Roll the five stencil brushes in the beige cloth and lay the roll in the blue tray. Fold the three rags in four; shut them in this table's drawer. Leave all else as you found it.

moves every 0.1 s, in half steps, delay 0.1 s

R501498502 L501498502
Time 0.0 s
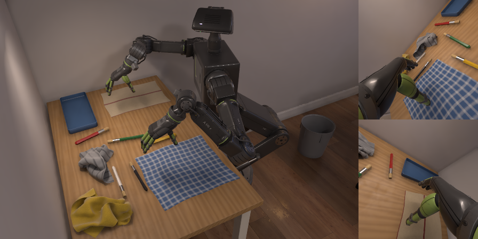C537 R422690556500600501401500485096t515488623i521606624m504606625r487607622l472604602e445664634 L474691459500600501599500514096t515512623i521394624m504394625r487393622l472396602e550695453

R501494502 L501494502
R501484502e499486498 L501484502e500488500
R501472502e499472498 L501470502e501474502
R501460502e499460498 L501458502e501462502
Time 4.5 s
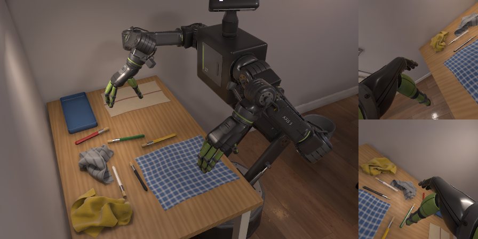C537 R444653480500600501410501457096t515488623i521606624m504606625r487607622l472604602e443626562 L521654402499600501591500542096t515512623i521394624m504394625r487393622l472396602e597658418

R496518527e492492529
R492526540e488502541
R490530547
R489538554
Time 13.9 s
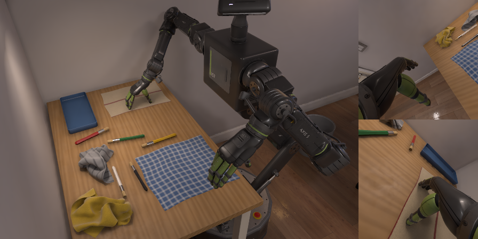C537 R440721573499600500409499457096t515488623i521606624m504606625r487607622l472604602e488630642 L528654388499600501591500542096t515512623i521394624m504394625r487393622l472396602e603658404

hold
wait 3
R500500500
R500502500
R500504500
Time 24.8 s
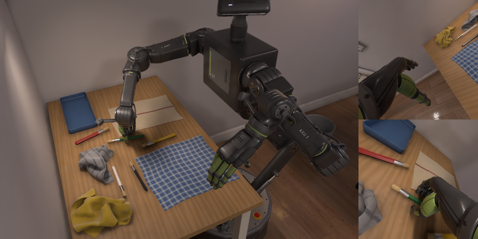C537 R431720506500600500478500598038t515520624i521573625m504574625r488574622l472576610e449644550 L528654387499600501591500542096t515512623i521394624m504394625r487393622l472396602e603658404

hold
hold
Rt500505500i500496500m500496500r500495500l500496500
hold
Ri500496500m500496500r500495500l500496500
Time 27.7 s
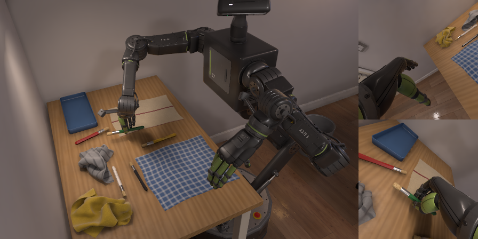C537 R431710509500600500462500593009t515533624i521558626m504557625r487555621l473553610e448631554 L528654387500600501591500542096t515512623i521394624m504394625r487393622l472396602e603658403

R502486523500474500500
R501490525500472500500
R500490528500470500500
R501490530500468500500
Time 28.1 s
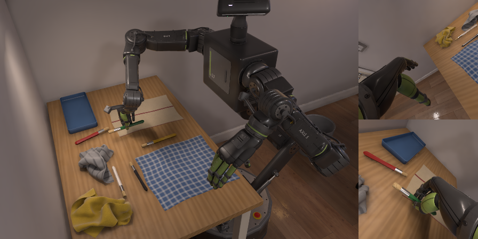C537 R431708514500600499444500583009t515533624i521558626m504557625r487555621l473553610e447627562 L528654387499600501591500542096t515512623i521394624m504394625r487393622l472396602e603658403

R502492532500466500500
R502492532500466500500e497492548
R502494532500466500500e499494552
R499494530500466500500
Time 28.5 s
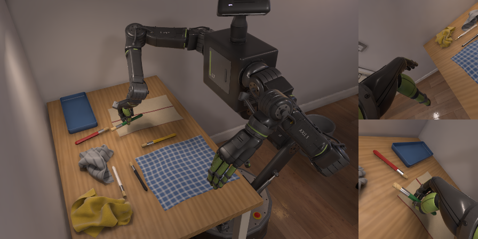C537 R432707520500600500425501566009t515533624i521558626m504557625r487555621l473553610e446625572 L528654387499600501591500542096t515512623i521394624m504394625r487393622l472396602e603658404

R499496530500466500500
R502496532498466501500
R503496531498468501500
R503496529501468502500
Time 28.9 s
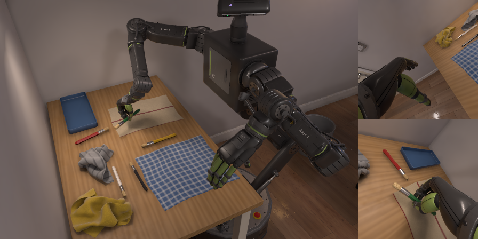C537 R432706527500600499411501546009t515533624i521558626m504557625r487555621l473553610e447622583 L528654387499600501591500542096t515512623i521394624m504394625r487393622l472396602e603658404

R502498527500468500500
R501502530500468500500e512506558
R500504532500468500500t500518494e515518567
R500506534500468500500e519518570
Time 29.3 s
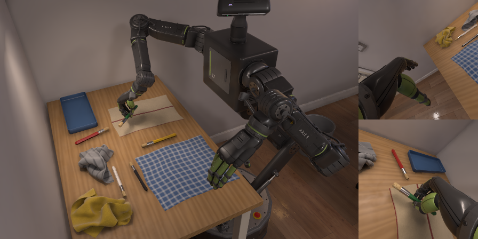C537 R432707532500600500403500526009t515533624i521558626m504557625r487555621l473553610e449622592 L528654387499600501591500542096t515512623i521394624m504394625r487393622l472396602e603658404

R500508534498466501500e525522574
R502510533498464501500e530526570
R502514533500464500500e534530575
R502514533501464502500e538534569
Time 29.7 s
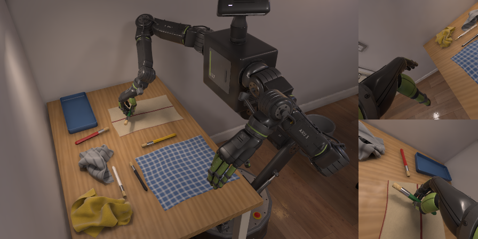C537 R432709538501600499400501500009t515533624i521558626m504557625r487556621l473553610e454627607 L528654387499600501591500542096t515512623i521394624m504394625r487393622l472396602e603658403

R502514532501464502500e540528570
R502514532500468500500
R501512530498470501500
R501514525498474501500e535518544
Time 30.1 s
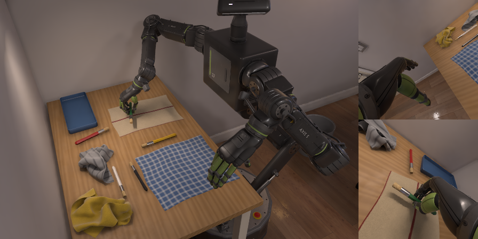C537 R432712545500600500404500472009t515533624i521558626m504557625r487556621l473553610e464633623 L528654387499600501591500542096t515512623i521394624m504394625r487393622l472396602e603658404

R500510522500478500500e531516535
R500508517500482500500e525510525
R499506513500486500500e518504519
R499504509e511504511
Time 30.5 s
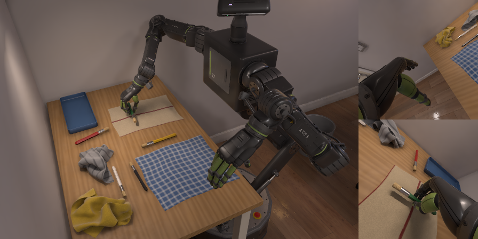C537 R432715549500600500409500459009t515533624i521558626m504557625r487556621l473553610e470636629 L528654387499600501591500542096t515512623i521394624m504394625r487393622l472396602e603658404

hold
hold
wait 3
R499500498
hold
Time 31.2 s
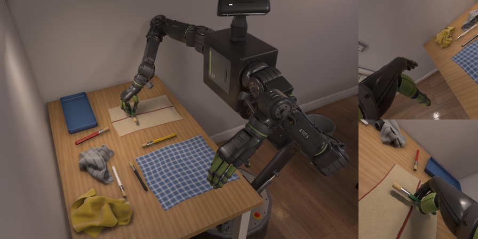C537 R432715549501600500409500458009t515533624i521558626m504557625r487556621l473553610e470636629 L528654387499600501591500542096t515512623i521394624m504394625r487393622l472396602e603658404

hold
R501498502
hold
R501500502500498500500
R502504499500496500500
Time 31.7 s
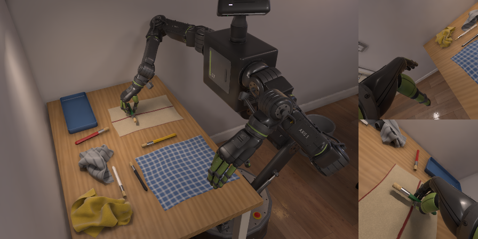C537 R432715549501600500409500458009t515533624i521558626m504557625r487556621l473553610e470636629 L528654387499600501591500542096t515512623i521394624m504394625r487393622l472396602e603658404

R502508499500494500500t501517494m501494497
R501510497500494500500
R501510497501496502500
R501510497501496502500
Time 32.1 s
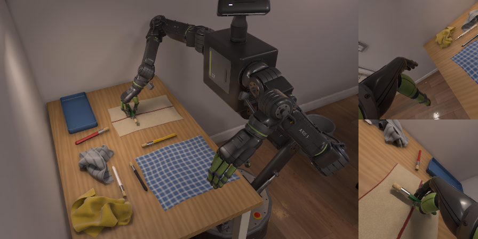C537 R432717548501600500411500455009t515533624i521558626m504557625r487555621l473553610e469637628 L528654387499600501591500542096t515512623i521394624m504394625r487393622l472396602e603658404

R502510499500496500500
R501508502
R501508502
R500508500
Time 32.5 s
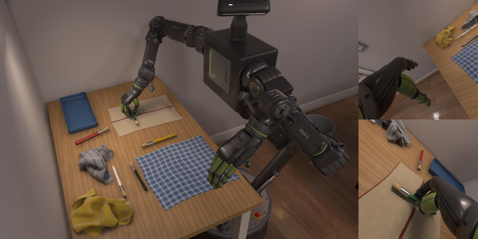C537 R433719548500600500412500453009t515533624i521558626m505557625r487555621l473553610e469637628 L528654387499600501591500542096t515512623i521394624m504394625r487393622l472396602e603658404

R500506500
R501504502
hold
hold
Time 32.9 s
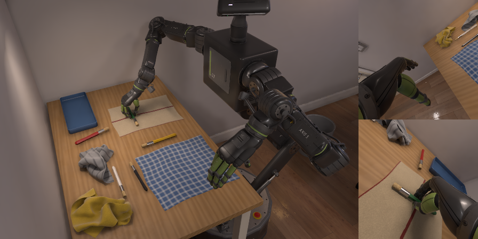C537 R433721548500600500412500453009t515533624i521558626m505557625r487555621l473553610e468638628 L528654387499600501591500542096t515512623i521394624m504394625r487393622l472396602e603658404

Rt502519494m500496498
hold
hold
Rt501517494i500490496r501500500l499501500
Rt501508497i500497498m500501499r500505501l499506500
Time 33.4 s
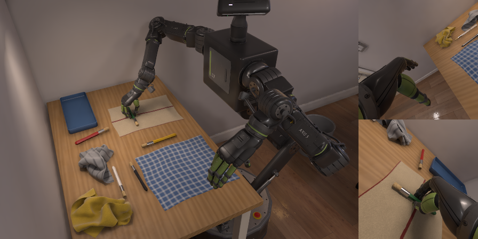C537 R433721548500600500412500453009t515533624i521558626m504558625r487556621l473553610e469638628 L528654387499600501591500542096t515512623i521394624m504394625r487393622l472396602e603658404

Rt500498499i500506499m500507500r500504500l499511500
Rt500493500i500509500m500508500r500509500l500514500
Rt500492500i500508499m500508500r500509500l501509500
Rt500493501i500505500l501507500
